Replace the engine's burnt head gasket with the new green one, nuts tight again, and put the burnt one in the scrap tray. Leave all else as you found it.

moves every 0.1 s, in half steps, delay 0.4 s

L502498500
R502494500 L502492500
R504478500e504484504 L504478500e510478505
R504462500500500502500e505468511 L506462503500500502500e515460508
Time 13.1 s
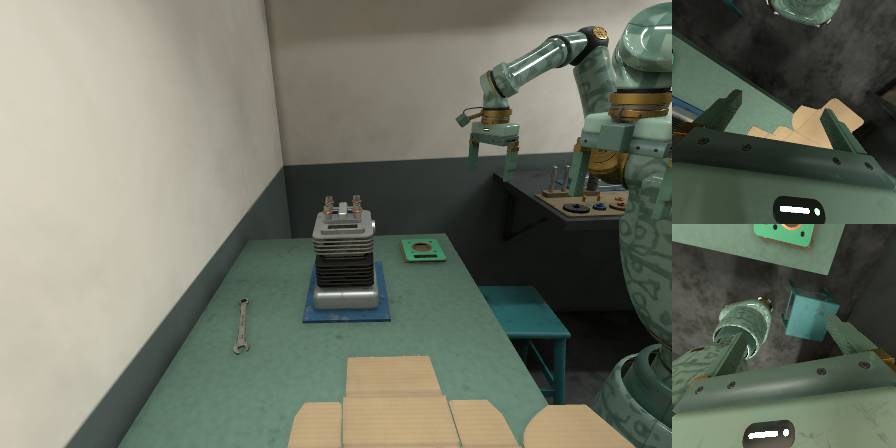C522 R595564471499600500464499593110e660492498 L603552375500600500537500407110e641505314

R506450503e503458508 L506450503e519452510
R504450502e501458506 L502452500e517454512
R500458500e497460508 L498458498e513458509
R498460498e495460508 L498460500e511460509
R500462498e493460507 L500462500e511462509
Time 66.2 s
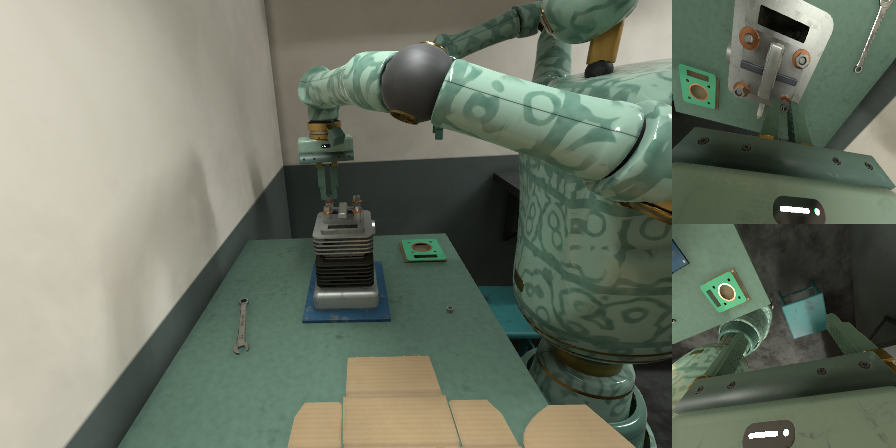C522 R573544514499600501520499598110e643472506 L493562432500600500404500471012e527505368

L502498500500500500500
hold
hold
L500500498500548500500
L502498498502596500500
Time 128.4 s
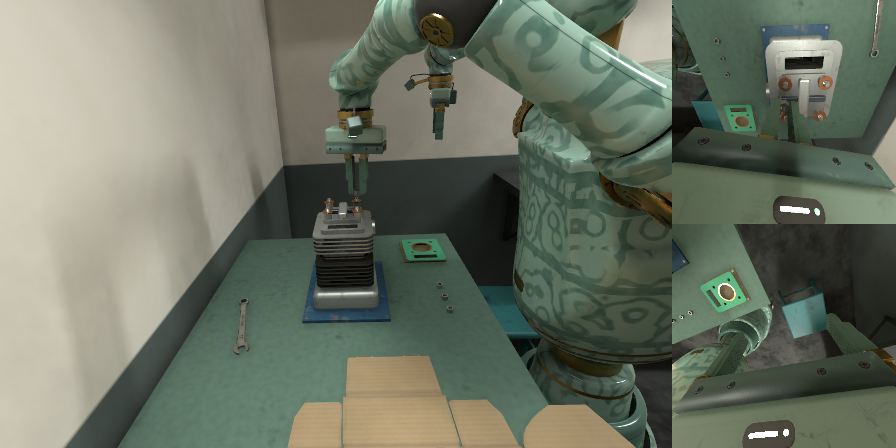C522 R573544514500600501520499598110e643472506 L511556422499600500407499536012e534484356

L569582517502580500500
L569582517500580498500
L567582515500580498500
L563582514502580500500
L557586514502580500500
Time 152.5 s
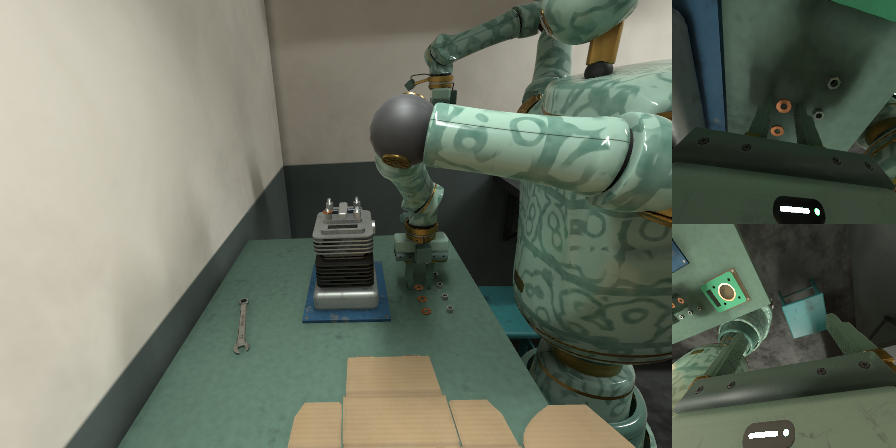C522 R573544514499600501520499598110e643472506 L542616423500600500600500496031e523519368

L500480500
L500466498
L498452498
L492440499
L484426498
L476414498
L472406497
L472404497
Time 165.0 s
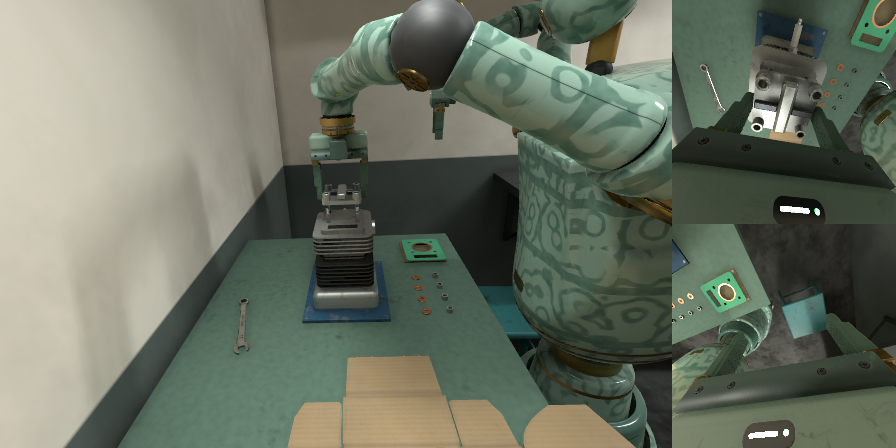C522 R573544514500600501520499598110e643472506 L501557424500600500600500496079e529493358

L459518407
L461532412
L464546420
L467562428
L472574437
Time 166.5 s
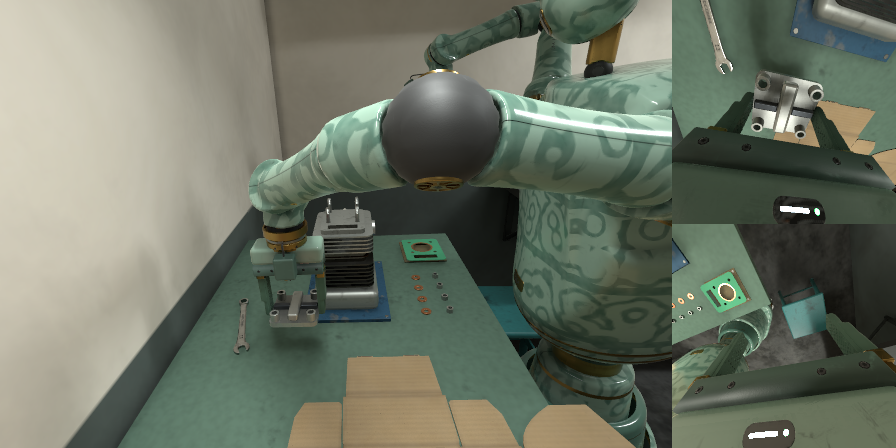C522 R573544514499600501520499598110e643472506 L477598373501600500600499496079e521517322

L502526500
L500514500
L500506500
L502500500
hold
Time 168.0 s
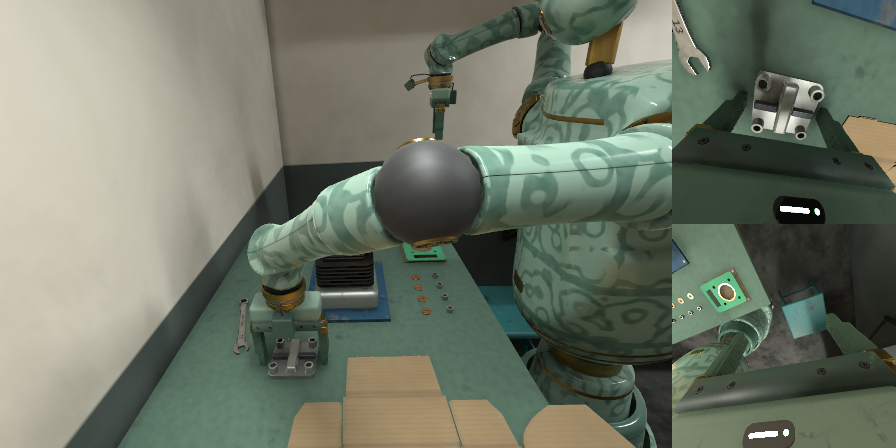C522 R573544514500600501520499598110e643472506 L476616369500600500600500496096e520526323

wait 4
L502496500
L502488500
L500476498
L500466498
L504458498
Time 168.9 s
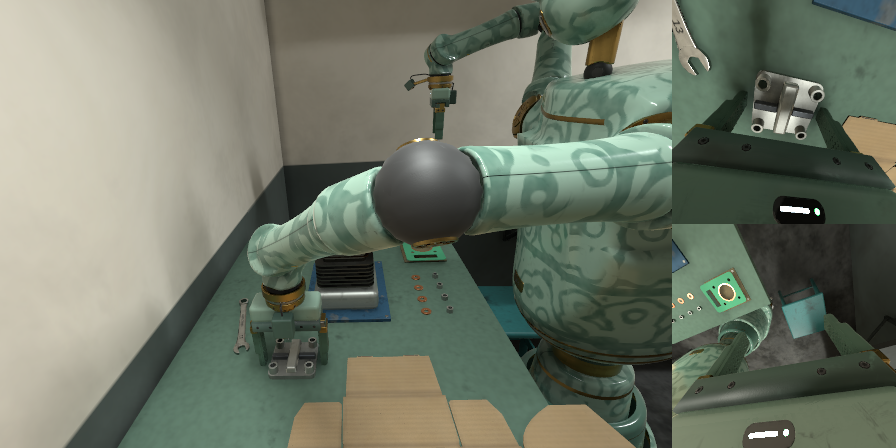C522 R573544514500600501520499598105e643472506 L476616369500600500600500496096e520526323

L508452497
L520450486
L539446472
L556444459e531466435
L567440452498500500500e540472422
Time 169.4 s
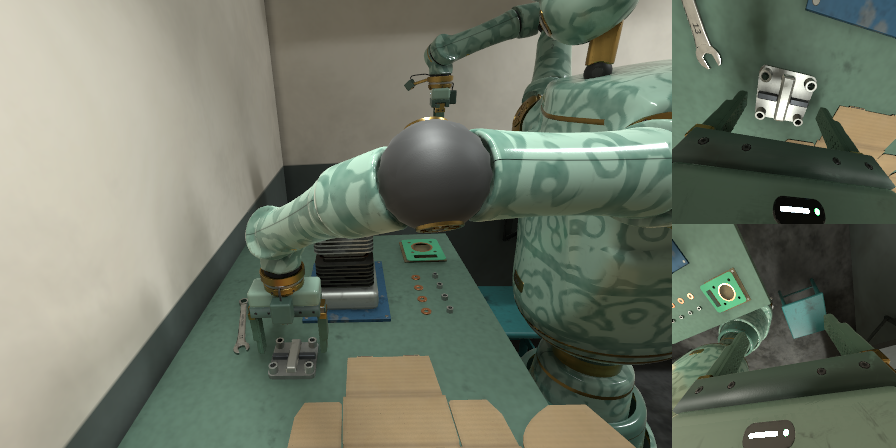C522 R573544514500600501520499598105e643472506 L477606369500600501600500496096e521520321

L571440449
L571440449e552482423
L571440449e556490425
L574440447e561488430
L571444451e561496436
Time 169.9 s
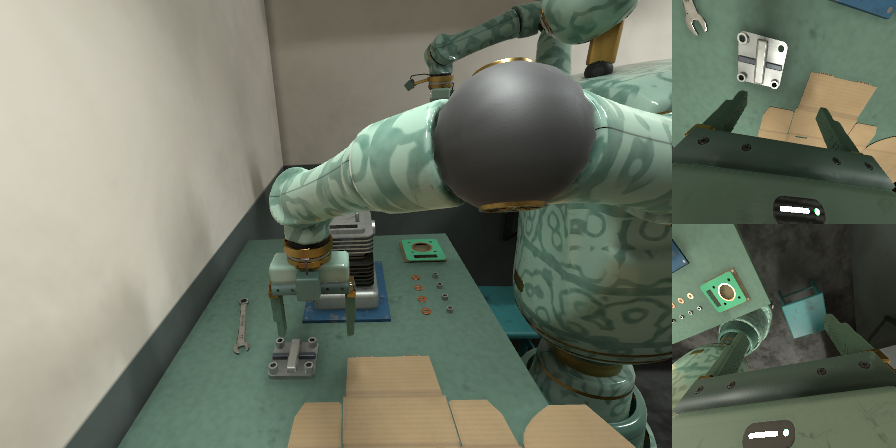C522 R573544514500600501520499598105e643472506 L492590358499600500600501496096e531510303

L563454456e554514443
L548468467e542512458
L528486479
L513496489
R500500500 L504500496
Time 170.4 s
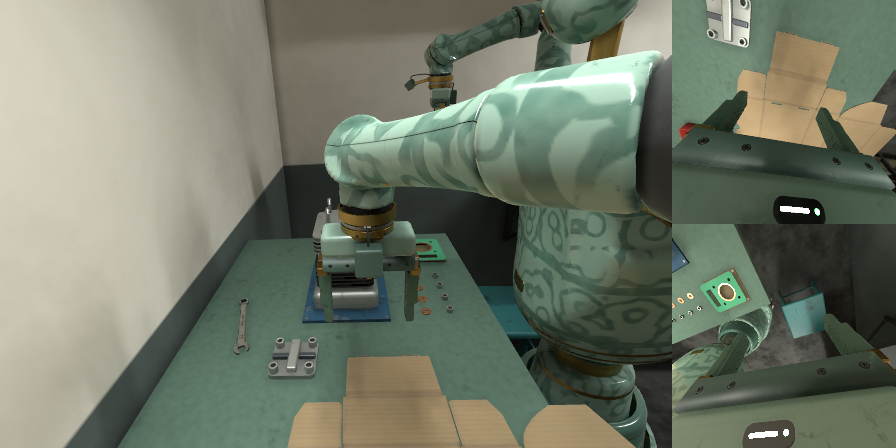C522 R573544514500600501520499598105e643472506 L511575345499600500600501496096e548510284

hold
hold
hold
hold
R500500500500500502500
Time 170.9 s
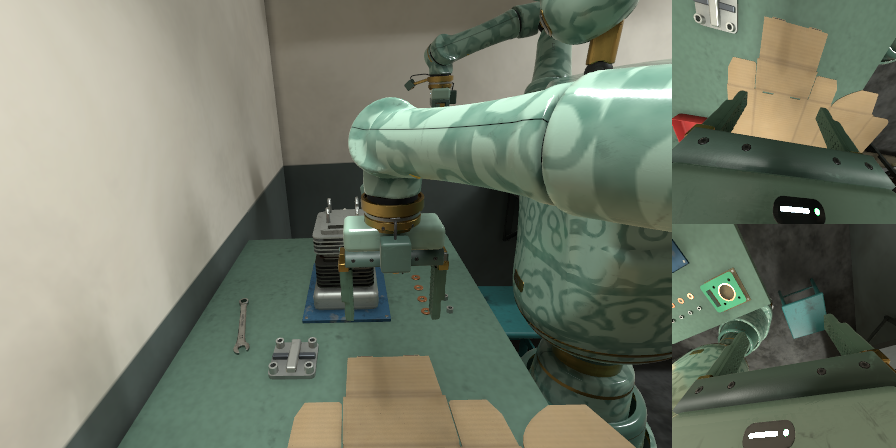C522 R573544514500600501520499598105e643472506 L515573343500600500600500496096e551511281

R498500502500502504500
R498502504499502506500
R495504508499502508500
R493504507499504510500e515520516
R489506509499504514500
R487508509496504516500
R485508511496504518500e518530520
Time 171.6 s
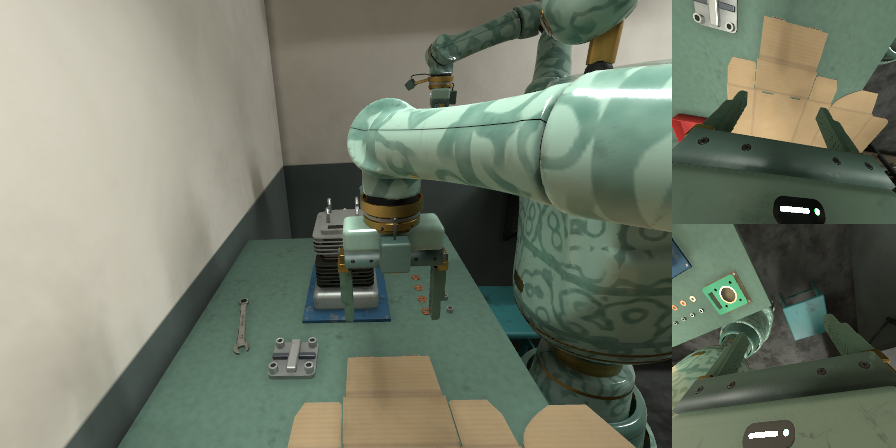C522 R572545514497600501521500598105e644473507 L515573343500600500600500496096e551511281

R479508510496506520500e520538524
R475508508496506522500e519542526
R471508507496504524500e519546528
R467508505495504526500e517552530
R462508500495502528500e513556529
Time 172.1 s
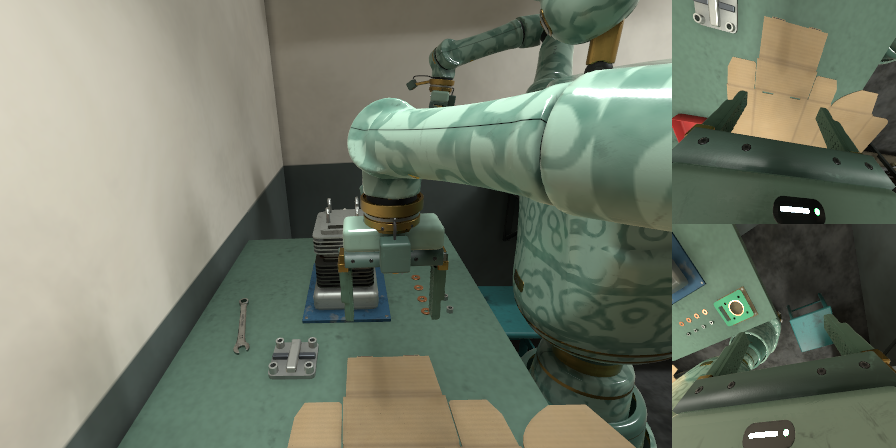C522 R569547517484599498524506597105e649480512 L515573343500600500600500496096e551511281

R454504497493500529500e509560531
R446500493493500533500e503564532
R441496484492500535500e497566534
R436488475490496535500e486566535
R431480467490492537500e478568534
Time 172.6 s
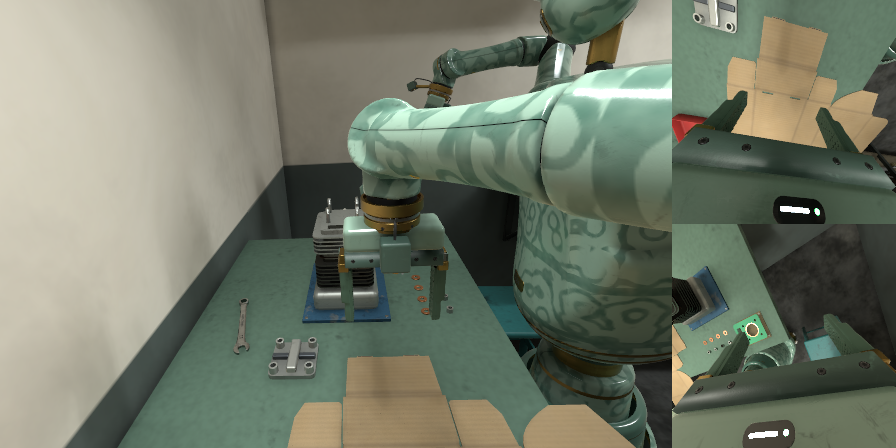C522 R559550518459591494525518595105e654497522 L515573343500600500600500496096e551511281

R426472456492490539500e469566533
R423462446490490541500e459564532
R424448440486494543500e453554527
R432438441480500542500e456544522
R445436450468508539500e466532515
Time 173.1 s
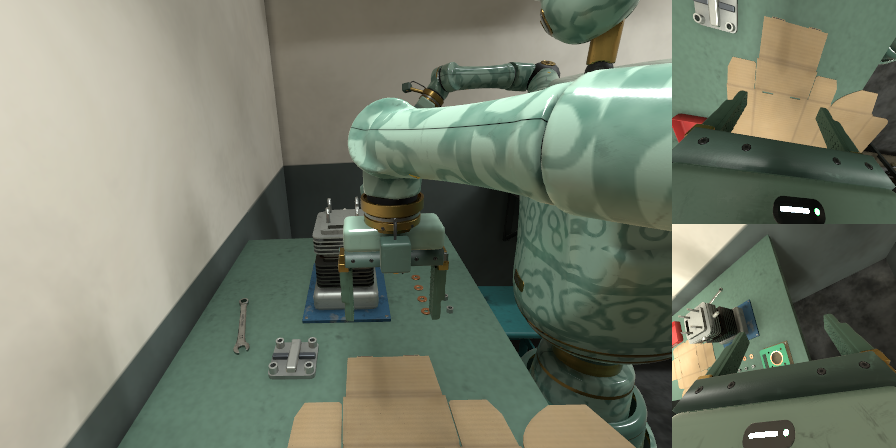C522 R541547511432571484512533594105e649516531 L515573343500600500600500496096e551511281

R462436462460512534500e477518508
R475440469455510528500e487510505
R485442468451504523500e490506503
R494444463450498521500e492508503
R503444454450492519500
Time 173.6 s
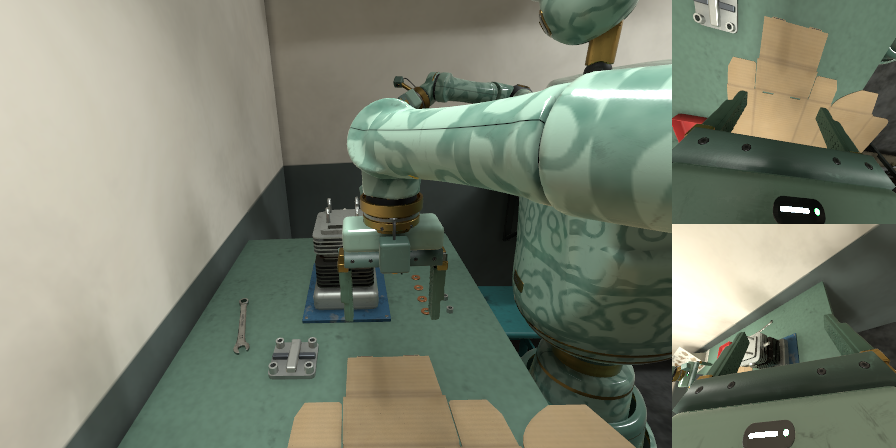C522 R522532496411536473496553584105e637526536 L515573343500600500600500496096e551511281

R512446445452484517500
R521448434454474515500
R531448427468464517500
R541446428501462532500
R546446440542472559500
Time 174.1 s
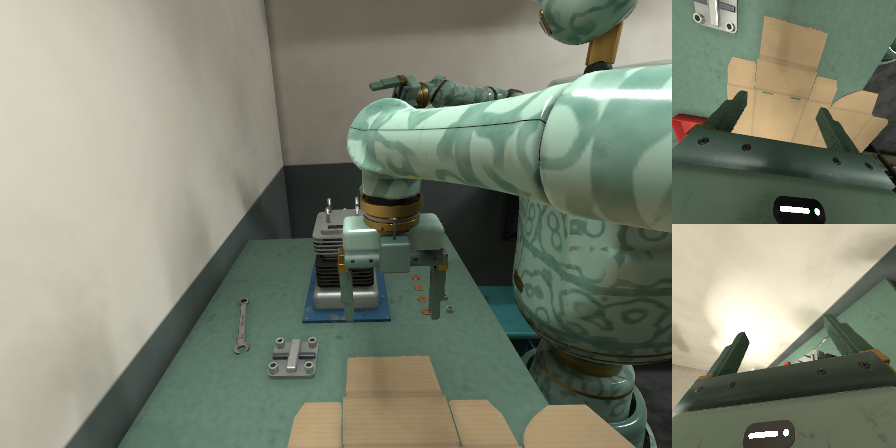C522 R520516485407503463482584551105e634528537 L515573343500600500600500496096e551511281

R542454458572488580500
R535466475582500587500
R532474483580504588500e498504502
R530482485576506588500e498504502
R527488487574506588500e498502502
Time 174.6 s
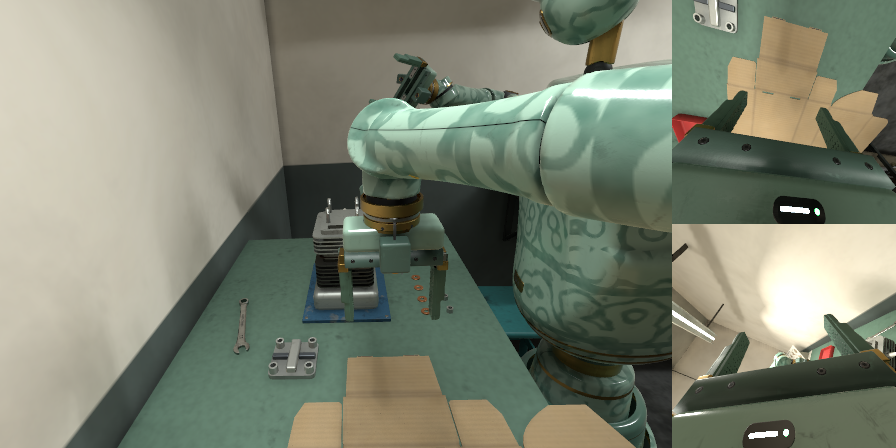C522 R530502467427478436441568544105e632529538 L515573343500600500600500496096e551511281

R529492487574506588500e498498502
R527500487573506590500e498498502
R525506488571506590500e498498502
R523512492569504589500e498500502
R522516496569500589500e498500502
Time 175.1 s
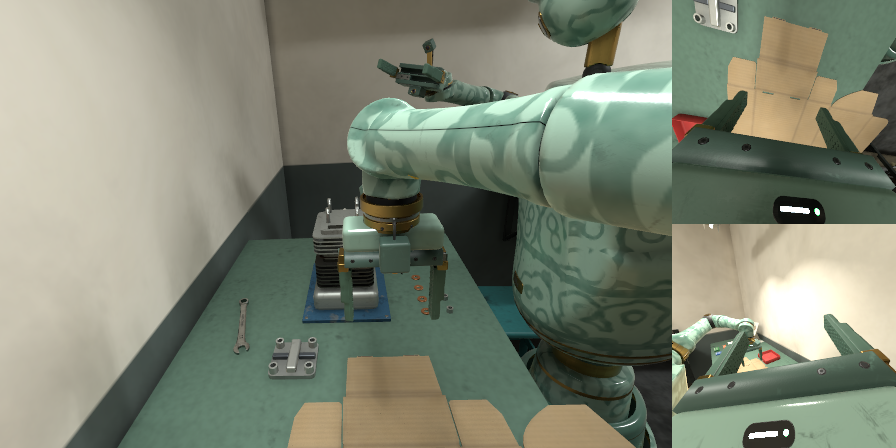C522 R538497462444477420429463560105e631529538 L515573343500600500600500496096e551511281

R520522500569498589500e498498502
R516526504568496587500e498498502
R512528505568494585500e498498502
R509530511566492585500e498498502
R507532515566488583500e498498500
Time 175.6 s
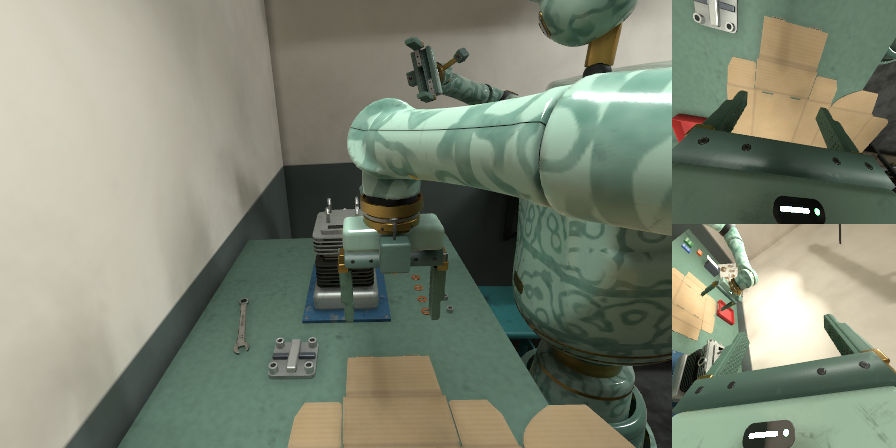C522 R544499460456490411489402517105e631529538 L515573343500600500600500496096e551511281

R506532519564486579500e496498502
R504532524565482575500e498498500
R499532528565480573500e496498500
R497530532563478569500e494496499
R493532533564476563500e488496503
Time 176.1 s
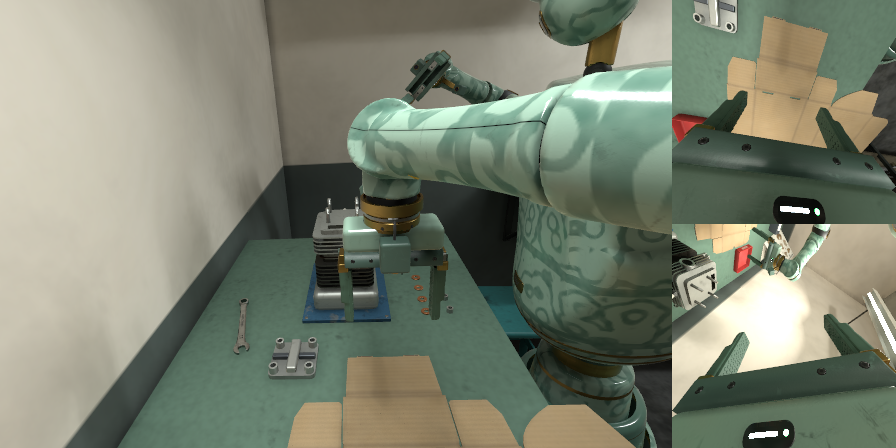C522 R547507463460514409565434461105e631528538 L515573343500600500600500496096e551511281

R476532538569472551500e463488504
R453530531568474527500
R437524512552486499500
R432518493538496482500e425400482 Le502500500
R434514481532500477500e435380471
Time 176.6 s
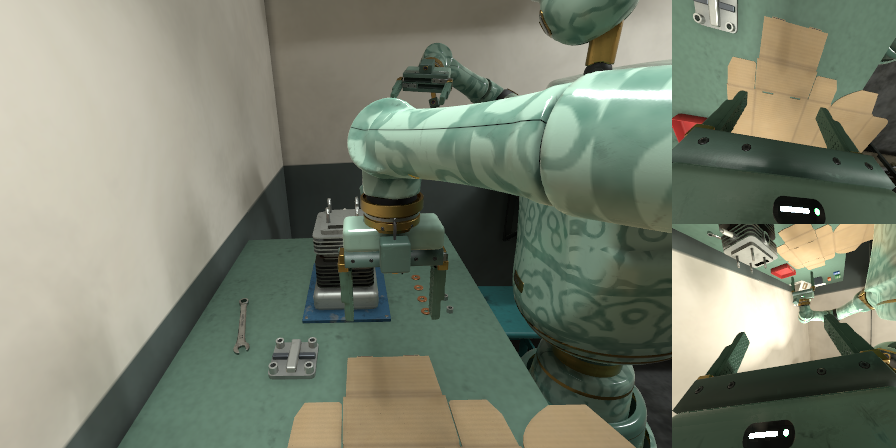C522 R546517472459544420591524466105e627527538 L515573343500600500600500496096e551511281

R430516481537504476500e418382460
R426518476536506478500e406408452
R435518465528504481500e410444453
R446520460524502484500e412462451
R452520457523500486500e417470447
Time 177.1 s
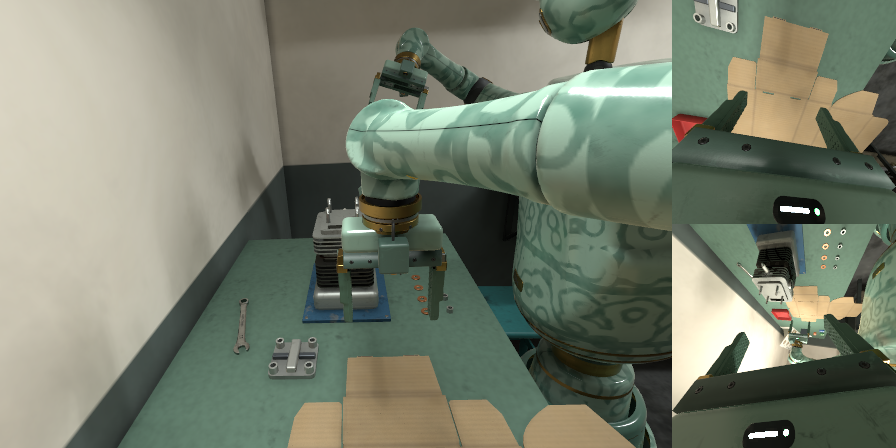C522 R530523472470574439595529489105e603508534 L515573343500600500600500496096e551511281

R457520451523500488500e419478444
R459522448521502490500e425484442
R463522448519502490500e434488441
R469522449517500492500e438492439
R473524449517500494500e444496440
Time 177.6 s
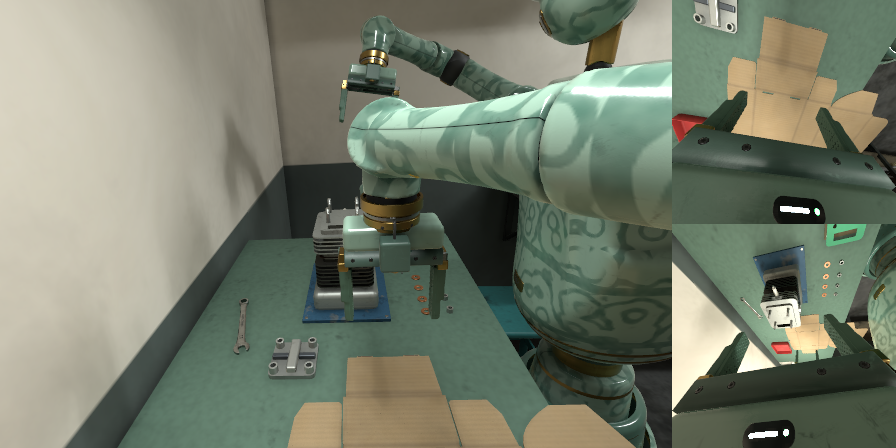C522 R514529462484591463599515494105e579497519 L515573343500600500600500496096e551511281

R477524449515500493500e451498443
R481522450513500493500e455502443
R485520450513500495500e461504446
R489520453512500497500e465506448
R490518455510500497500e471504451
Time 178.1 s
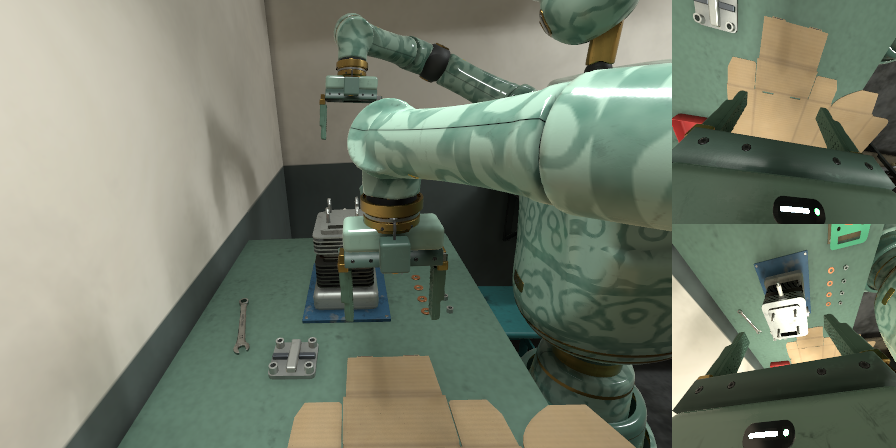C522 R505535448492598480600507496105e563495502 L515573343500600500600500496096e551511281

R494518457510500497500e473508453
R496518459508500497500e476510457
R498516464506500497500e482508462
R499514470506500499500e483508466
R499512474506500499500
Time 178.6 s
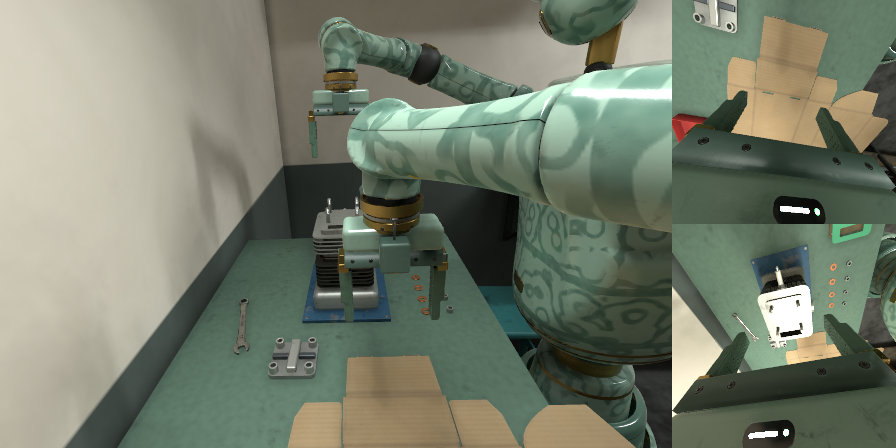C522 R501541434497600491600503496105e554497487 L515573343500600500600500496096e551511281

R500510476504500498500
R502508480504500500500
R501506486
R501504490502500500500
hold
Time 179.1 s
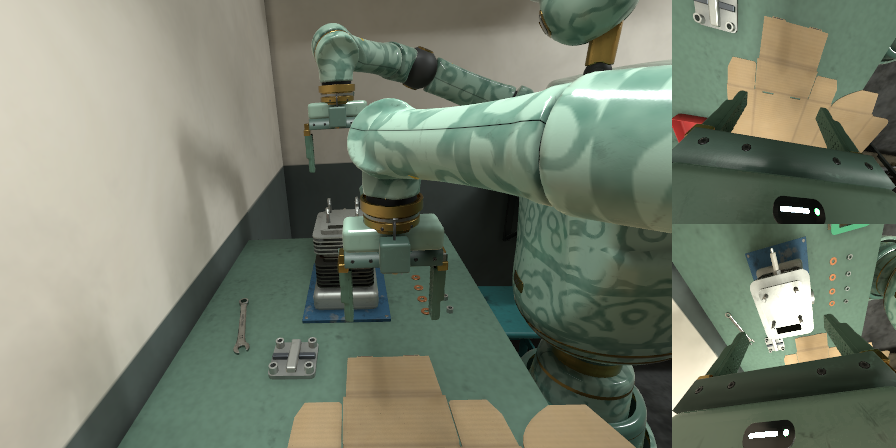C522 R500545426500600498600500496105e550498479 L515573343500600500600500496096e551511281

hold
R502498500
hold
hold
R500510500
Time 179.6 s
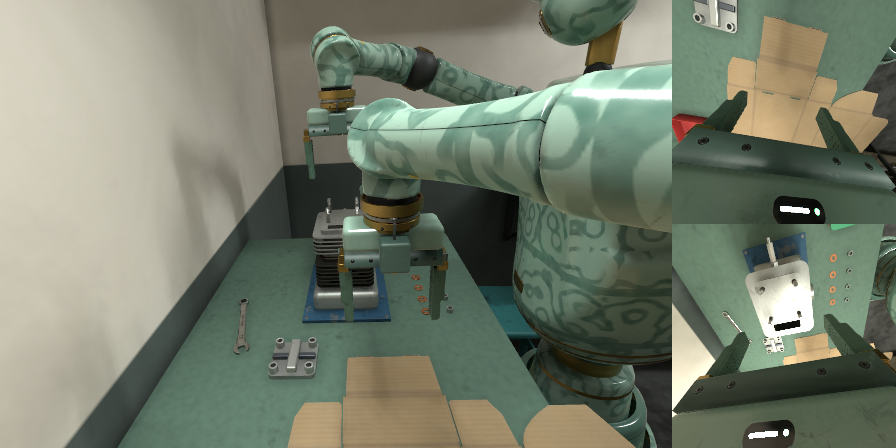C522 R500547422500600500600500496105e549499475 L515573343500600500600500496096e551511281

R500526502
R502544504
R502558504e486538515
R502562502500500498500e487542511
R500558502
R500550504
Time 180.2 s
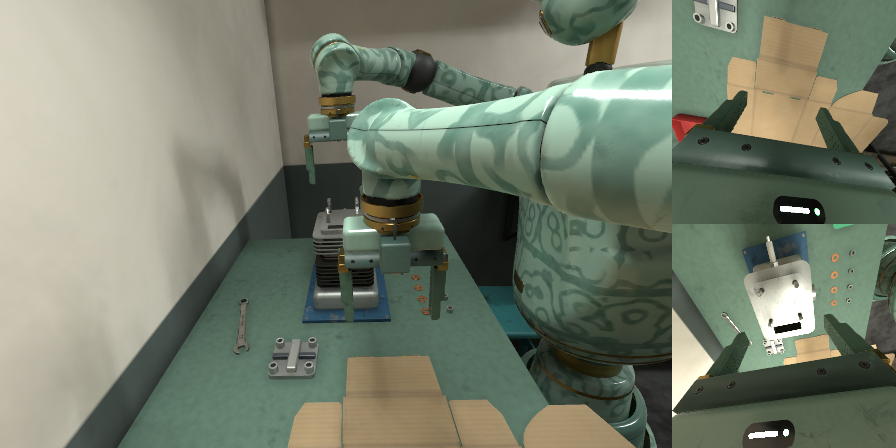C522 R500553423500600500600500496105e548502477 L515573343500600500600500496096e551511281

R500538502
R502532500
R502528500
R502520500
R500514500
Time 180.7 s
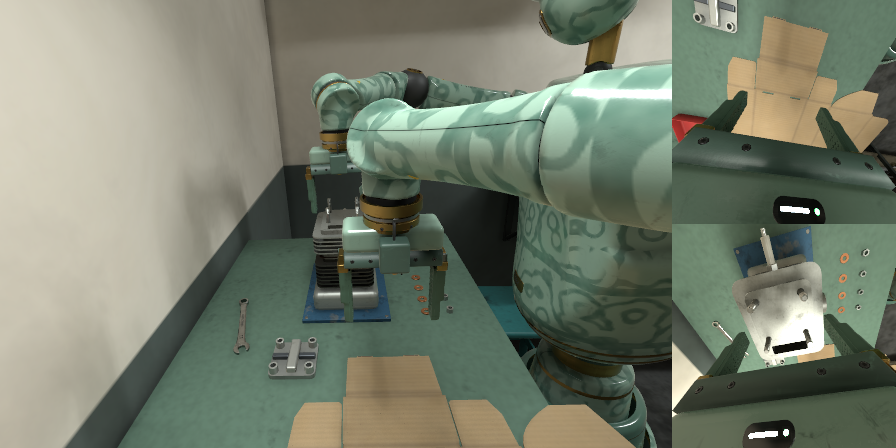C522 R500567423501600500600499496105e546510479 L514573343500600500600500496096e551511281

hold
hold
hold
R502504500498500498460
R502504500498500498460
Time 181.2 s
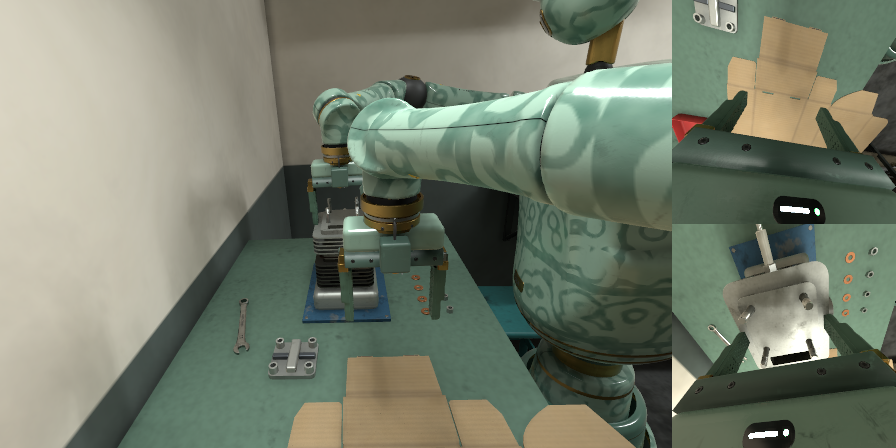C522 R500572423500600500600500496105e545514480 L515573343500600500600500496096e551511281

R502504500500500498460
R502504500500500498490
R502504500500500498490
R502504500500500498490
hold
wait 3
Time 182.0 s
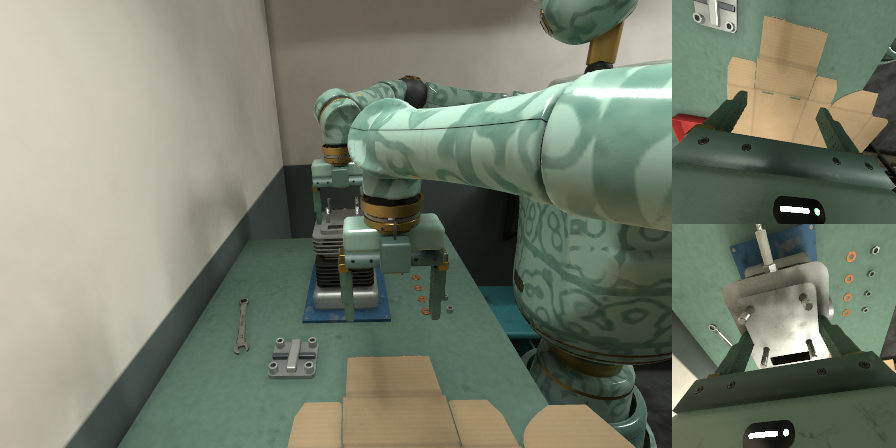C522 R500572423499600500600501496088e545514480 L515573343500600500600500496096e551511281

R502500500
R502496500
R502484500
R502472500
R502456498
R502444498
R502430500
R500428500
R500432500
R502436498
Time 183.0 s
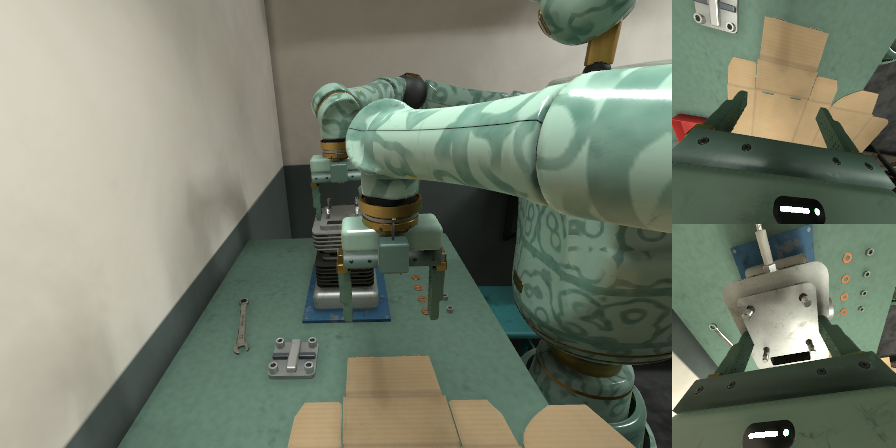C522 R500567423500600500600500496088e546510479 L514573343500600500600500496096e551511281

R502436498
R504436500
R514442499
R526450499
R548466499
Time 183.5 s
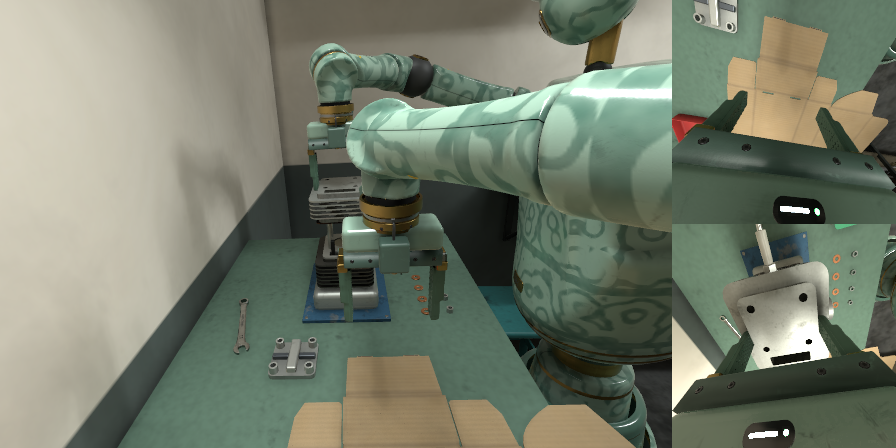C522 R500550423500600500600500496088e549500476 L514573343500600500600500496096e551511281

R571478497
R587488497
R591490495e514502542
R589492497e511506535
R583494496e513500529
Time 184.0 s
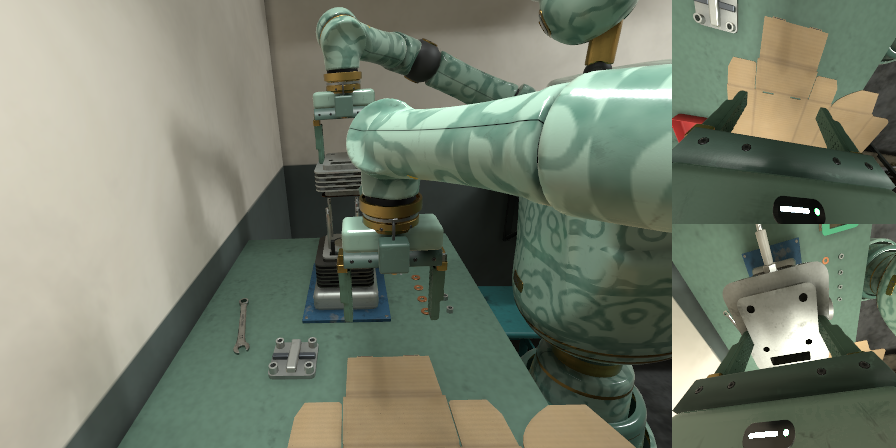C522 R507539423500600500600500496088e553494480 L514573343500600500600500496096e551511281

R563494496e510496517
R540492498e505496507
R520494498e504496502
R508494499
hold
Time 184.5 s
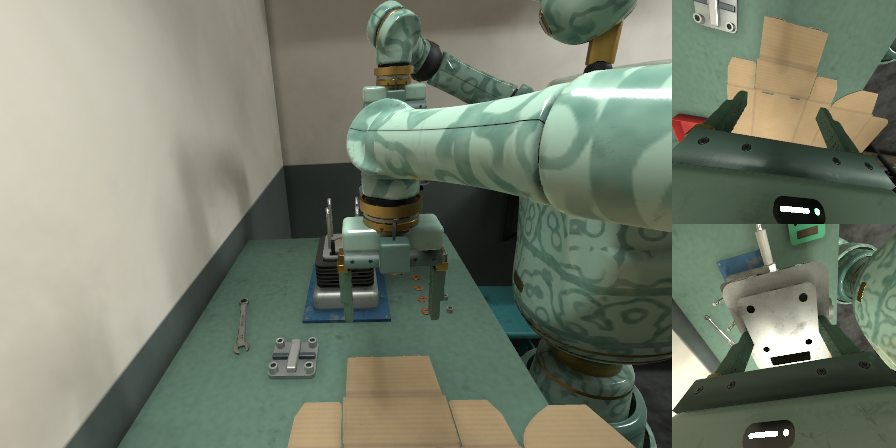C522 R530539422500600500600500496088e556494489 L514573343500600500600500496096e551511281

hold
hold
hold
hold
R504492498
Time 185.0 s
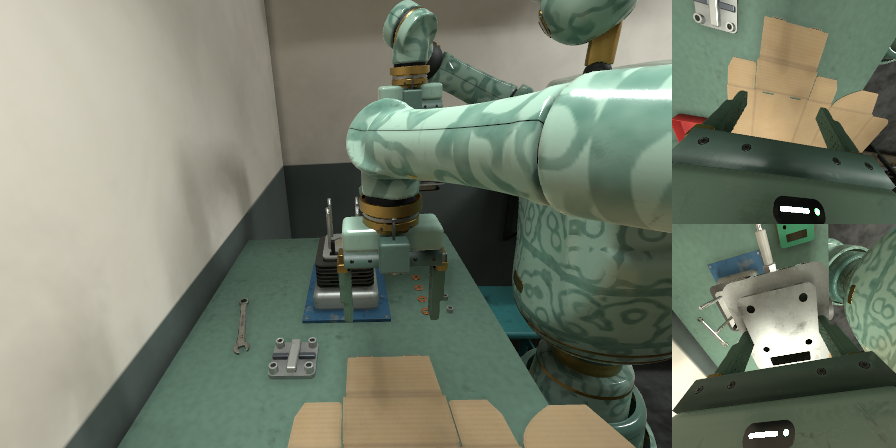C522 R534539422500600499600500496088e556494490 L514573343500600500600500496096e551511281

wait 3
R504482498 L513504507501500490500
R507472495 L529508515500498478500
R509454491 L550510527500498460500
R511440487 L567512537502496444506
R514430485 L574504542500496438500
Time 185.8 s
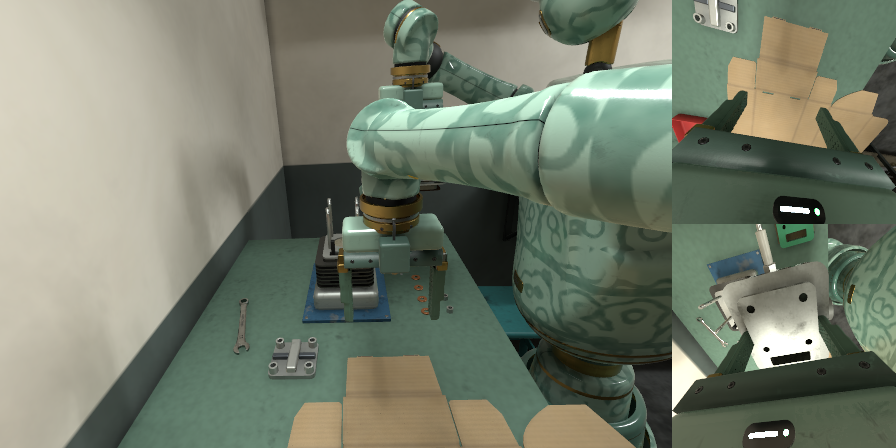C522 R534539422500600500600500496088e556494490 L515573343501600500600499496096e551511281

R516428483502500500500 L576490542501496434509
R514426483 L576476542499496430500
R514426483 L572466541499498430500
R514430485 L564454543499498430500
R513438487 L558442540497498429500e465522545
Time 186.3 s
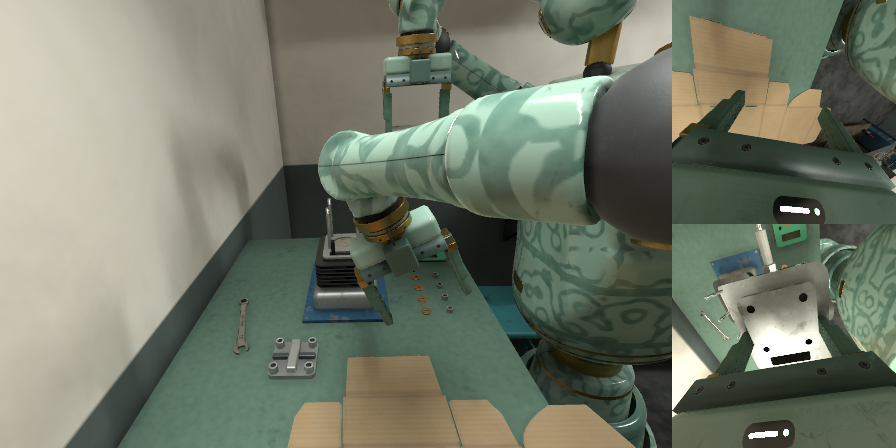C522 R537523418501600500600499496088e561485484 L532575353552585502585448499110e539512291

R511452489 L551434537497498429500e472520539
R509468493 L543428536497498429500e474528538
R504482496 L533424535497498429500e476534536
L521420534497500427500e481536528
L511420533497500427500e483538528
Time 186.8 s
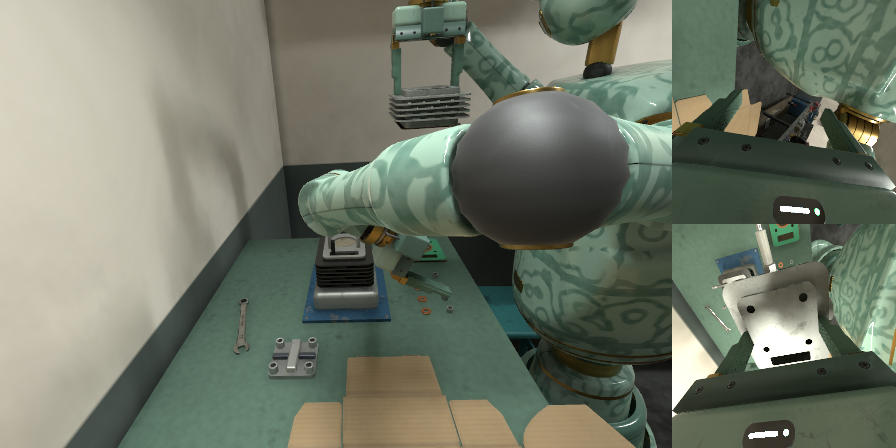C522 R540507414501600500600499496088e567475477 L549562365594534502534406501110e529517304

L501422532497500427500e485538529
L491426531497502427500
L481432528497502427500e492550519
L471442527497502425500e497558514
R502492500 L463454526497502425500e498558516
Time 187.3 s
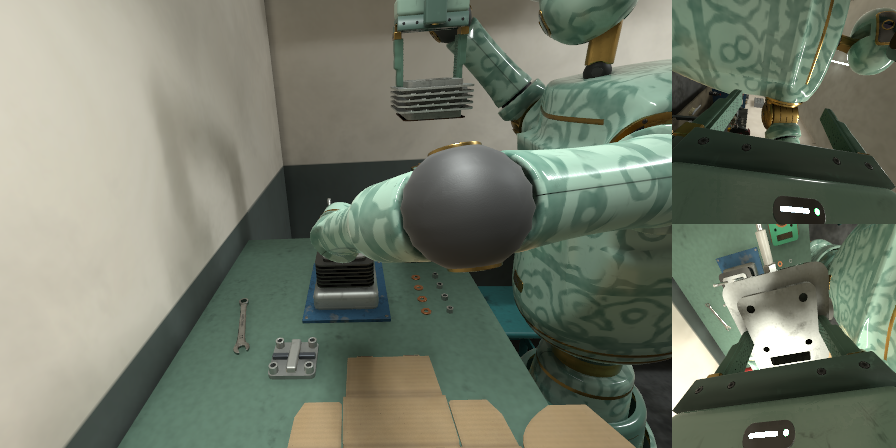C522 R540506414500600500600500496088e567474477 L553540375594467502467406503110e523527312

L457468526497502425500e503562514
L451482527497500425500e504558517
L451496529499500430500e506558521
L457508532500502436500e505558527
L475510546499502454500
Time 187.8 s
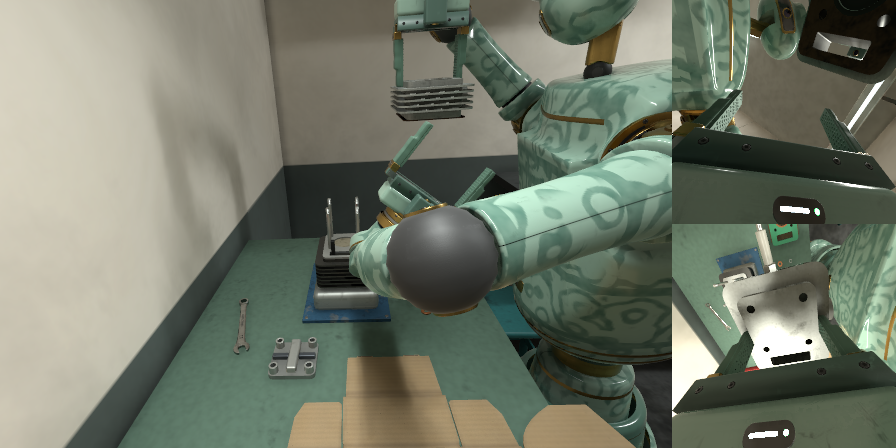C522 R540506414500600500600500496088e567474477 L544526383550413501414450505110e522542318

L496506562499500472500
L515502574
L526500579
L528498579500500500500e500504582
L527498573e502500579
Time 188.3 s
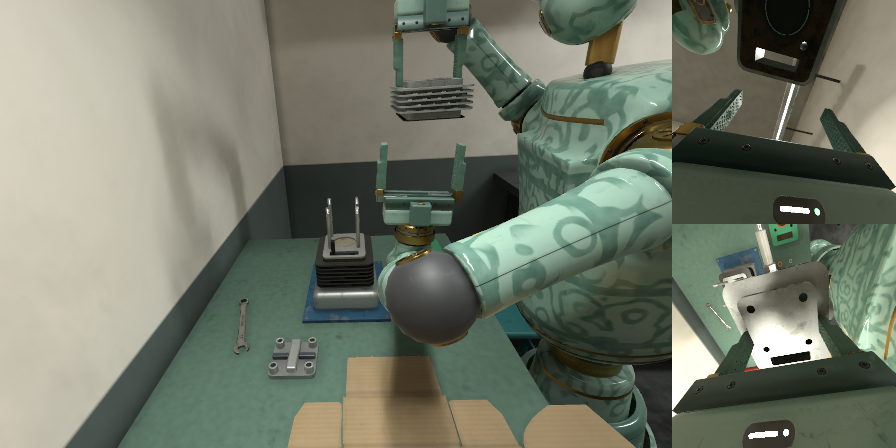C522 R540506414500600500600500496088e567475477 L534527392504400500400496506110e522553325

L522498557
L515498536
L509498515
hold
hold
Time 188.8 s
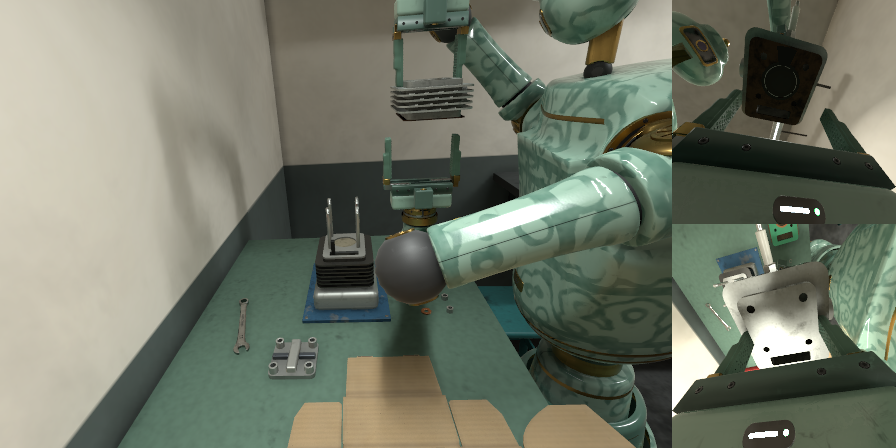C522 R540506414500600500600500496088e567474477 L539528414500400499400500505110e522557349

hold
hold
L504490498
L506482499
L508476499500498500500
L508470497
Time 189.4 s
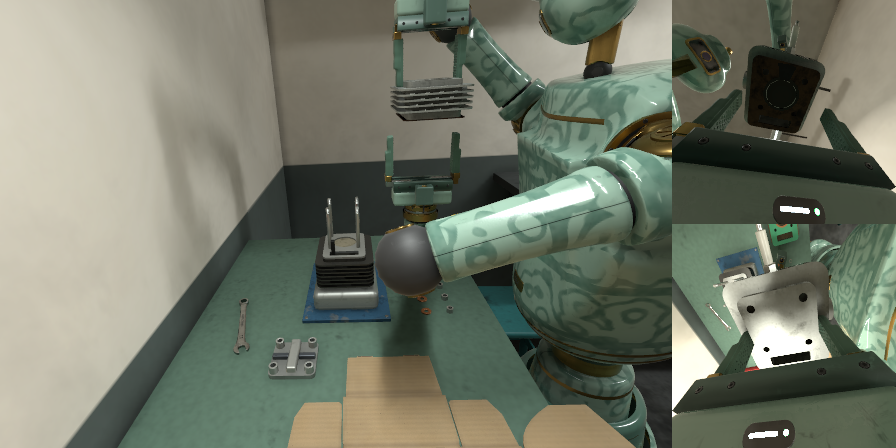C522 R540506414500600500600500496088e567474477 L540528416500400500400500505110e522557351

L506470499
L504472498
L502478500
L502484500
hold
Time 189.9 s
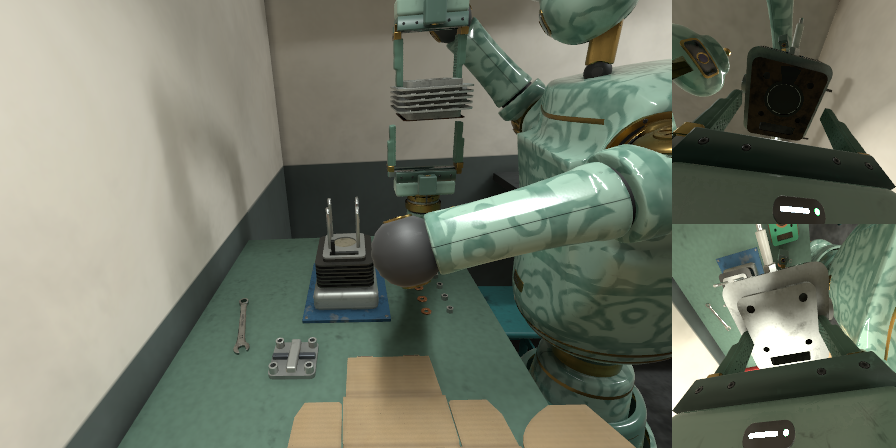C522 R540506414500600500600500496088e567474477 L541522416500400500400500505110e521554351

L504496498
L502498498500500500460
L502498500500500500460
L504498500500500500460
L502498500500500500490
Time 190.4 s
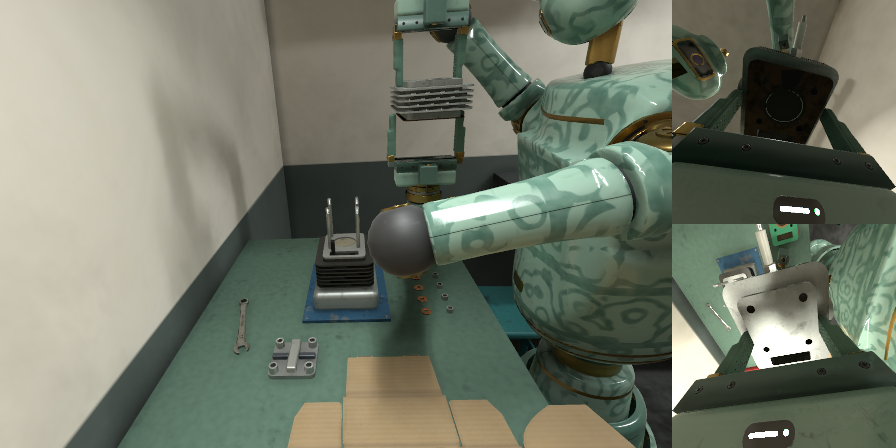C522 R540506414500600500600500496088e567474477 L541518416500400500400500505110e520550351

L502498498500500502490
L502498498500500502490
hold
hold
hold
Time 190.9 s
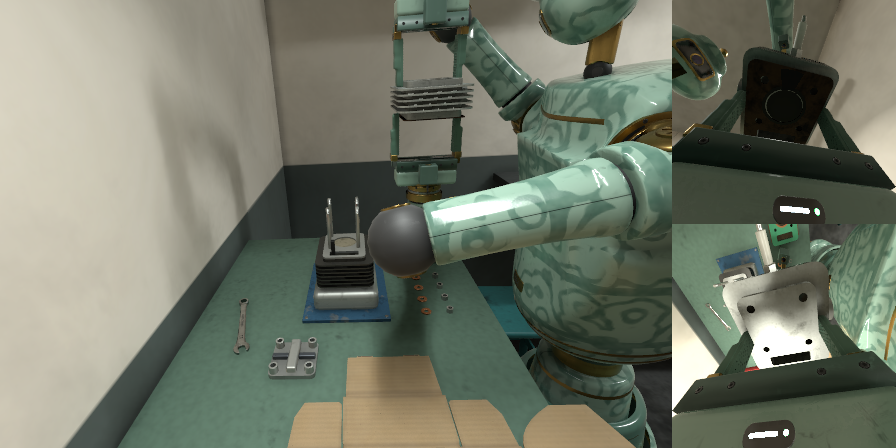C522 R540506414500600500600500496088e567474477 L541518416500400500400500505099e520550351

hold
L502502500
L502506500
L504512500e502504502
L504516500
L502526500
L502534498
L502530498
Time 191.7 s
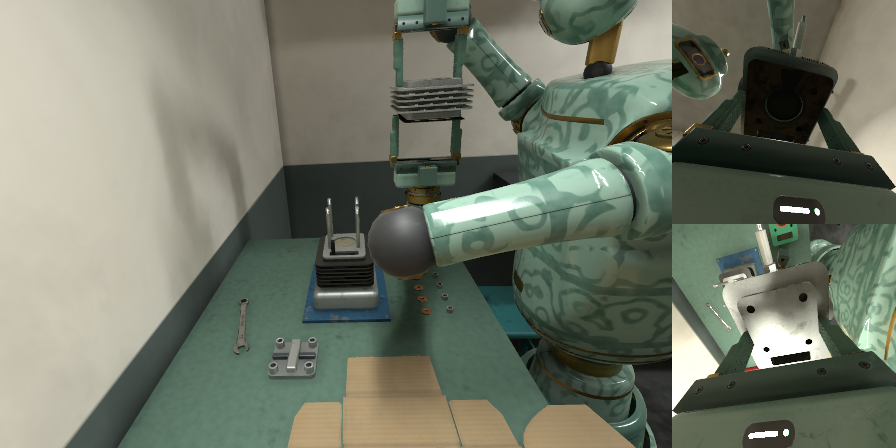C522 R540506414500600500600500496088e567474477 L541519416501400500400499505099e520551351

L502522500
L502512500
hold
hold
hold
